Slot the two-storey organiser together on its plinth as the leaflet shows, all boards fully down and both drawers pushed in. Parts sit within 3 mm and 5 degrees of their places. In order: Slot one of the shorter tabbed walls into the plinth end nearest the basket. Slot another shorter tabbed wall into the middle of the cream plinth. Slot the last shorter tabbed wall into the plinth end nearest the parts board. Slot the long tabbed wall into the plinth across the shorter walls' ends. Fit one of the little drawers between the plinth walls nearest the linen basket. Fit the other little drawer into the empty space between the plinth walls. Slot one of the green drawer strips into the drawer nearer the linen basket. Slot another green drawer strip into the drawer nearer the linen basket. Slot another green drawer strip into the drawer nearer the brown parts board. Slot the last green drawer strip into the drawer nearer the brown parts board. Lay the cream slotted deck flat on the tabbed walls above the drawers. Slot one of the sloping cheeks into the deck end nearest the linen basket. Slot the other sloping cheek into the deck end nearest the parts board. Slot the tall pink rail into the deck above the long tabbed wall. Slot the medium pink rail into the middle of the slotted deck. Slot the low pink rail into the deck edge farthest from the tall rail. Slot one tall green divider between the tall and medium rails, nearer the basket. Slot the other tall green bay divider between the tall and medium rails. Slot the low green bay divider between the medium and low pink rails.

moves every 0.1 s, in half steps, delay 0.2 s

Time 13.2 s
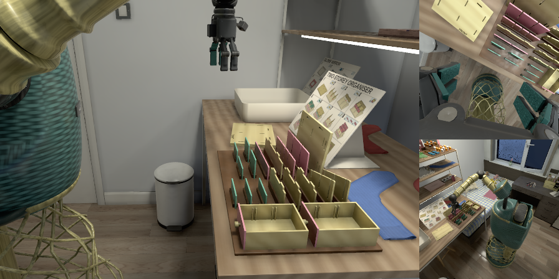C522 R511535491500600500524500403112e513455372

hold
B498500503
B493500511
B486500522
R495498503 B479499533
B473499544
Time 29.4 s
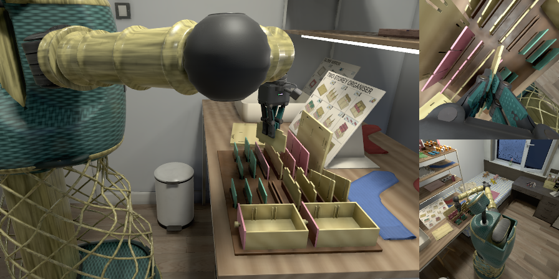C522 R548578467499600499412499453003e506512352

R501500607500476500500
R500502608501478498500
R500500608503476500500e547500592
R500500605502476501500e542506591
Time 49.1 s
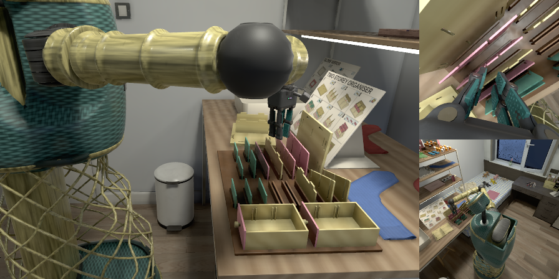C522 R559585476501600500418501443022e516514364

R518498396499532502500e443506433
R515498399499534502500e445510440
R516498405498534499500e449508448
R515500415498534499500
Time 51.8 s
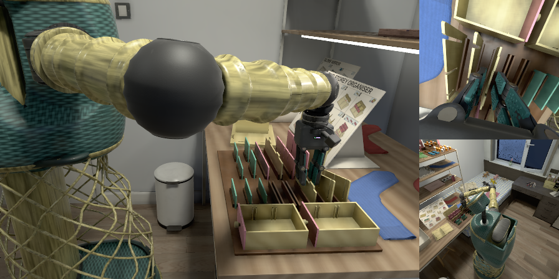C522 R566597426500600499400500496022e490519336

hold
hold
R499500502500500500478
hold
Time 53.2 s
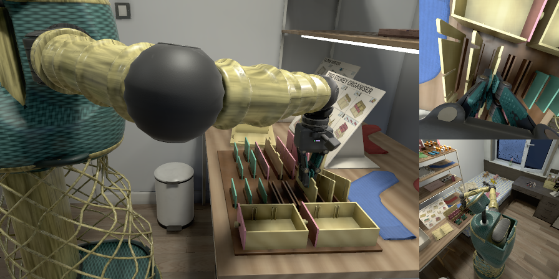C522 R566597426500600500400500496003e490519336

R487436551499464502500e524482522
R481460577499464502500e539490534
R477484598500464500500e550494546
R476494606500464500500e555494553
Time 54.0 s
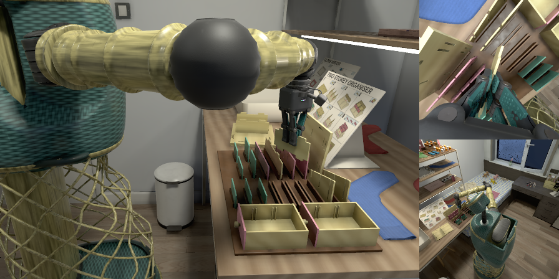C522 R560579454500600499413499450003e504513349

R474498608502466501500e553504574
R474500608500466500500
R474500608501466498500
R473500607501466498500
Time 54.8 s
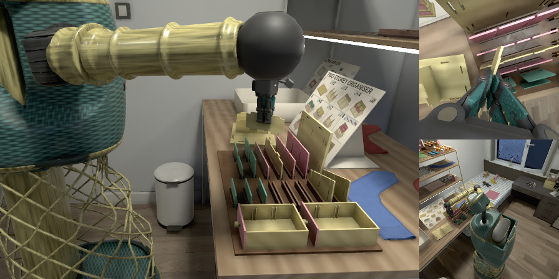C522 R549579502500600499451499413003e527511384

R479534576501466498500
R488548547501470498500
R495554522502476501500
R498548506502486501500
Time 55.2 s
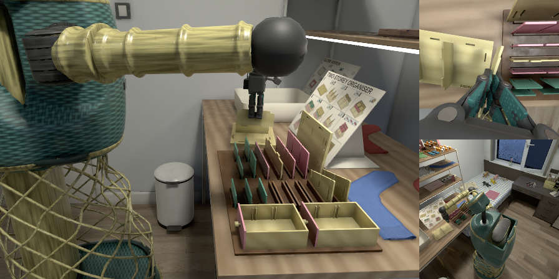C522 R544583522500600499476499403003e534513403

R500536500
R500528500e503522497
R500524500
R500516500
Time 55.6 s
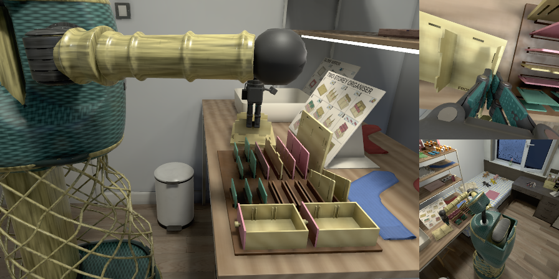C522 R543593525500600500488500401003e535517406

hold
hold
hold
hold
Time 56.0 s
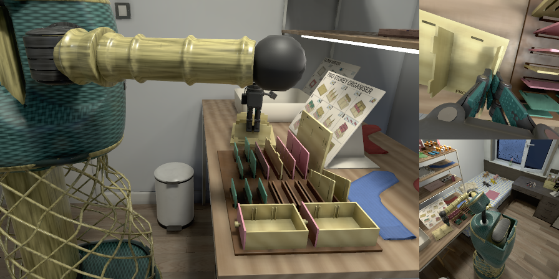C522 R543597525500600500488500401003e535520407

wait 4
R498502499
R498506499
R500510500
R502510501
R500510500
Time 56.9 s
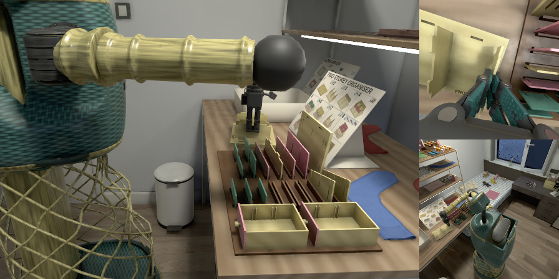C522 R543598525500600500488500401003e535521406

R500510500
R500510500
R500510500
R500508500
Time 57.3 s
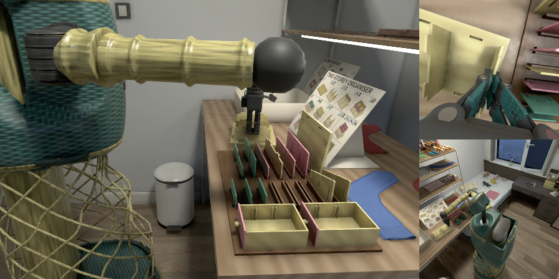C522 R543600525500600500487500401003e535522407

R499504502
hold
hold
R500500500500500500516
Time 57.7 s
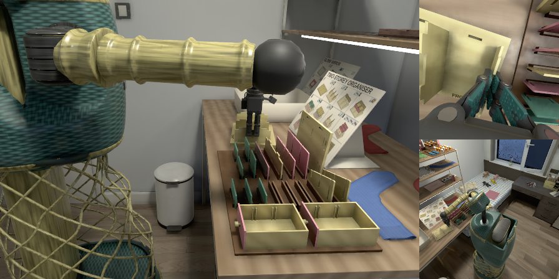C522 R543602525500600500487500401003e535522407

hold
hold
hold
R499490502
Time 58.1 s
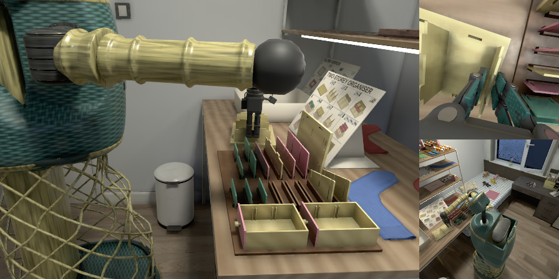C522 R543602525500600500487500401022e535522407

R499472502
R500456500500502500500
R498450499500504500500
R502452488500512500500e496478486
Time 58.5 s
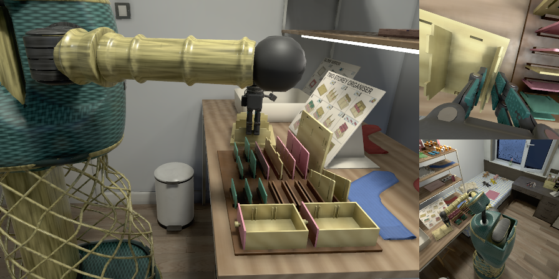C522 R543598525500600500487500401022e535521407

R507462472500526500500e491484470
R512472463500534500500e491490464
R511482468500536500500
R507492472500538500500
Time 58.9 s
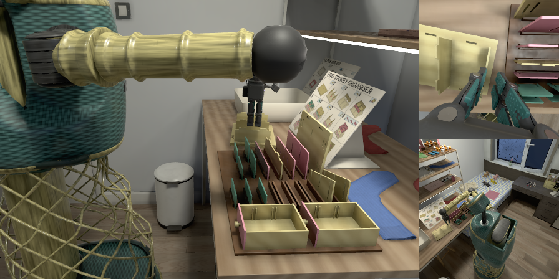C522 R545588520500600500470500405022e533515401

R506498474500538500500
R510492469500536500500
R509494466500536500500
R509494464500538500500
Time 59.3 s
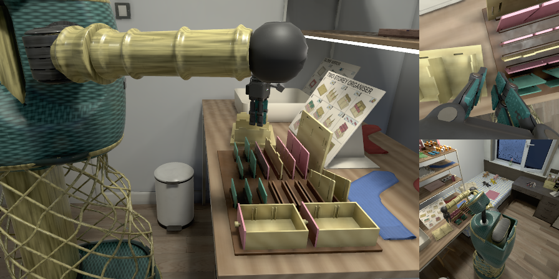C522 R546586515500600500447500415022e532514396

R510494462500538500500e486502466
R512494460500538500500e485504462
R512496460500538500500e485502462
R510494462499536502500
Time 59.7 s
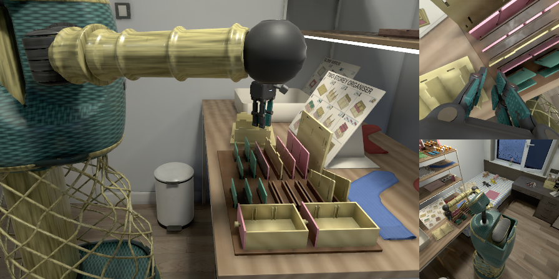C522 R549585505500600500423500436022e528514387

R509498464499536502500
R509500466500538500500
R508498471500538500500
R508498471500536500500
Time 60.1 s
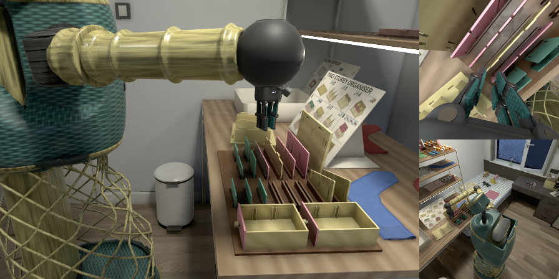C522 R551584497500600500408500461022e525513380

R510502469500536500500
R508508468500534500500e488508477
R508514468498528499500e487514474
R506522477500518500500
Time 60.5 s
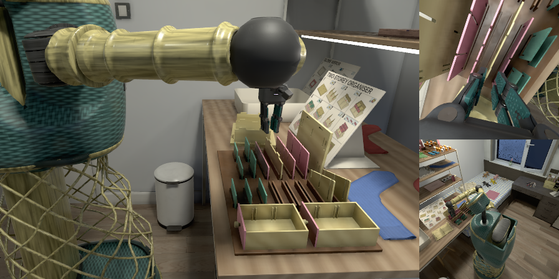C522 R553585491500600500401500485022e523513376

R503528493500508500500
R500524500
hold
hold
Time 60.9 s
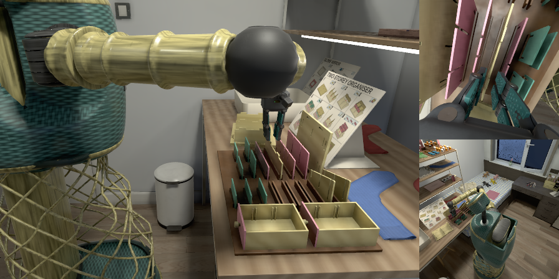C522 R554590487500600500400500496022e521516372

R500498500
hold
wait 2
R500512500
R500526500
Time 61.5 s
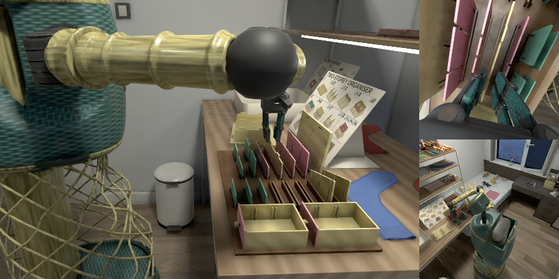C522 R554590487500600500400500496022e521516372

R500534500
R500536500
R500532500
R500526500
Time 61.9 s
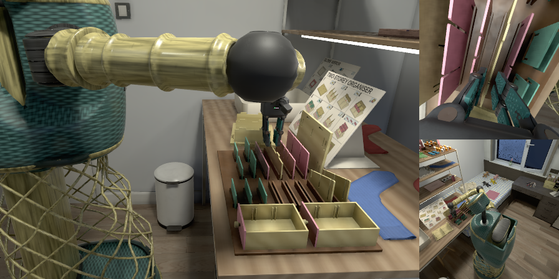C522 R554595487500600500400500496022e521518372

R499514502
R499504502
hold
R500500500499500502478
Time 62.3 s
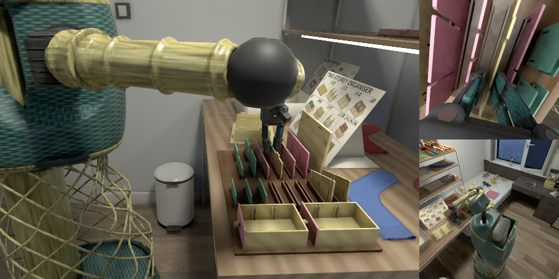C522 R554601486500600500400500496022e522520373

hold
hold
R499498502
hold
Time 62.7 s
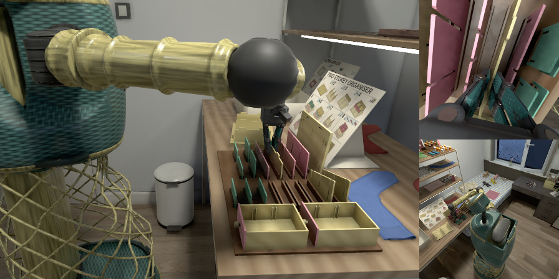C522 R554601486499600499400499496003e522520373

hold
hold
hold
R500482500
R499464502e496490492
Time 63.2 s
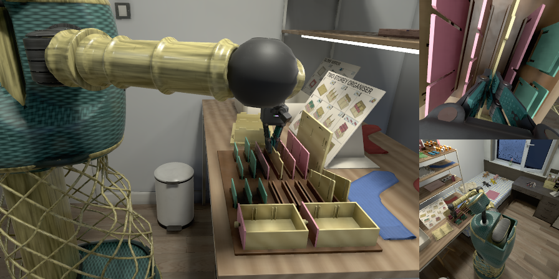C522 R554601487499600499400499496003e522520373

R499444502e497480495
R499432507498502499500e500468503
R504424529500504500500e511464524
R507430555500506500500e522466546
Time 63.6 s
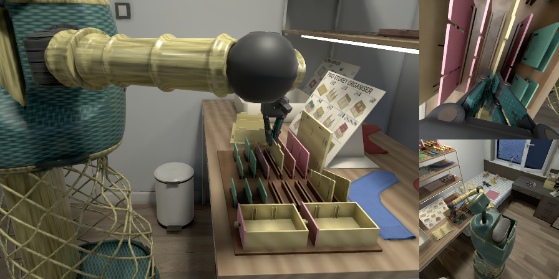C522 R554592487500600499400500496003e521518372

R513454580500506500500e533478571
R514482594500506500500e537492584
R516496601500506500500e539498598
R515498602e534500597
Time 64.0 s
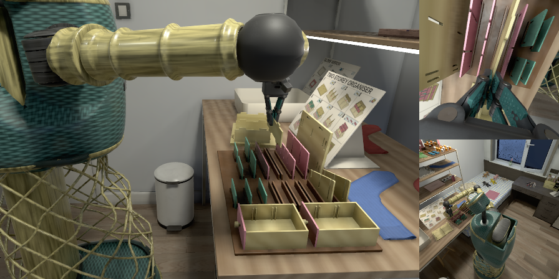C522 R556580500499600499400499501003e526511382

R515498602501504498500e530500599
R515500602500506497500e526504598
R516502601501506498500e520500596
R516502601501504498500e516502598
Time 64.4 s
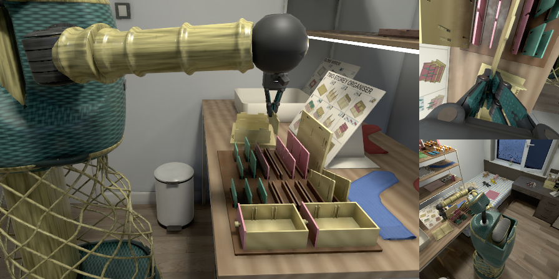C522 R560579523499600499400499504003e534511403

R518500602501504498500e512506597
R516504601501506498500e509508600
R512524593501506498500
R512542577503506497500
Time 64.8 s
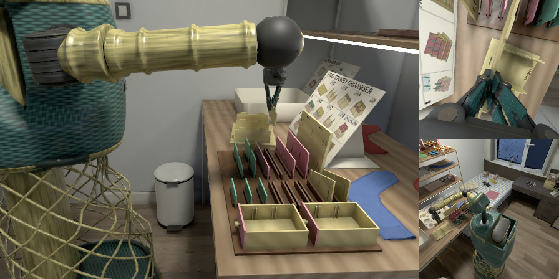C522 R564580548499600499400499509003e538512431

R509554546
R505552519501502498500
R502542504
R500536497
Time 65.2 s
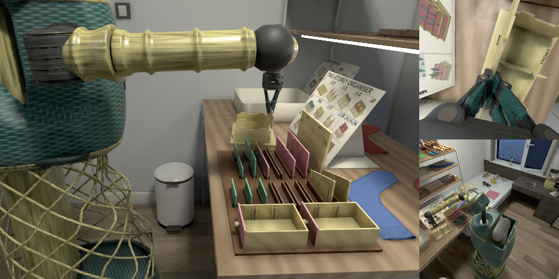C522 R566589559500600499401500512003e539516442

R500536497
R501532498
R500526497
hold
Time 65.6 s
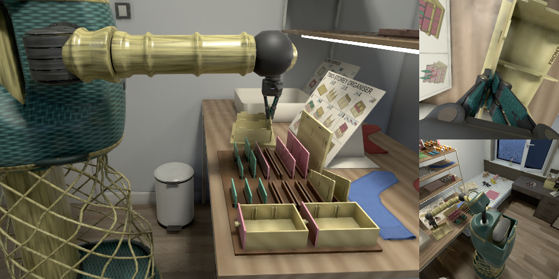C522 R566594559500600500401500512003e539519443

hold
hold
hold
hold
hold
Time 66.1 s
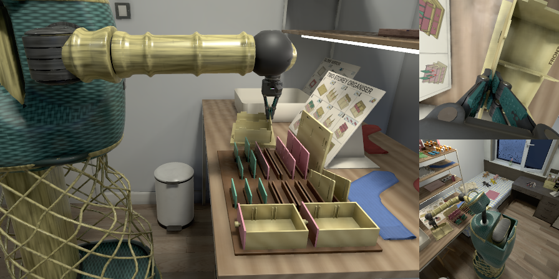C522 R566594560500600500401500512003e539519444

hold
R501514498
R501506498
R501498498497500500500
R500492497494500501500
R500496500489500501500
R500506500482500500500
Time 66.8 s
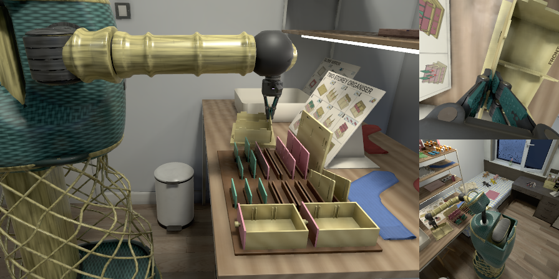C522 R566594559500600499401500512003e539518444

R499518502476500501500
R499524502475500503500
R499520502480500502500
R499512502486500501500
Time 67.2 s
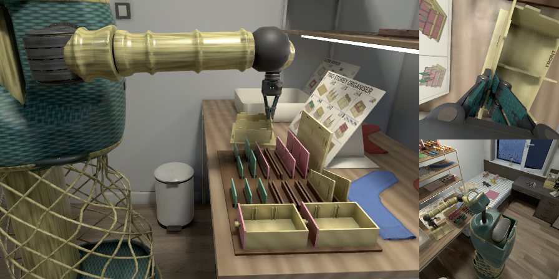C522 R566595559499599487401500512003e538517452

hold
R500502500
hold
hold
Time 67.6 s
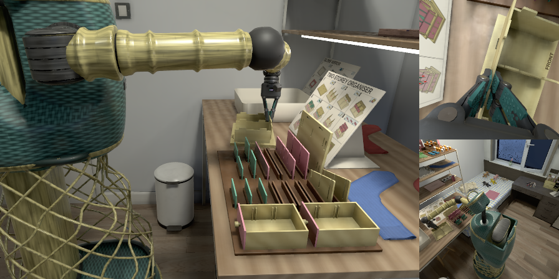C522 R566598560497597476401500512003e537518459

hold
hold
hold
R500502497
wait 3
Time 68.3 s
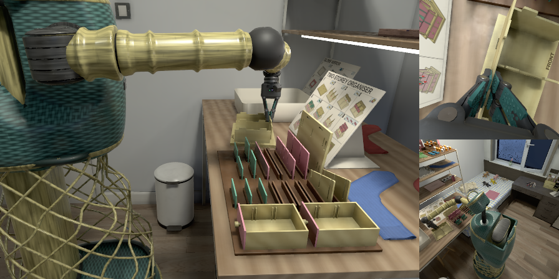C522 R566599559497597476401500512003e537518459

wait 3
R500502500
R500506500500502500500
R500508500e500510500
R500510500e500510500
R500510500e500508503
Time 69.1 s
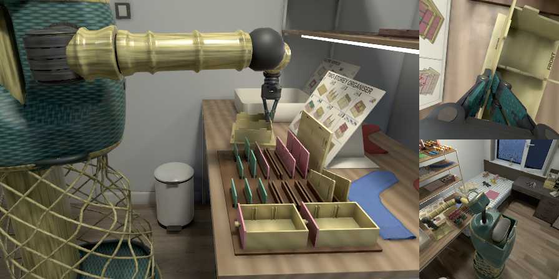C522 R566599559497597476401500513003e537518459

R500508500e500506503
R499510502e500510503
R500510500
R500506500
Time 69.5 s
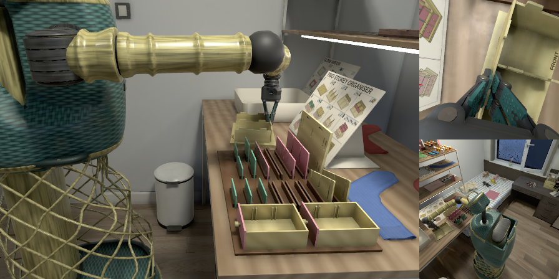C522 R566602559497597476401500513003e537520459

R498504499
hold
hold
R500500500
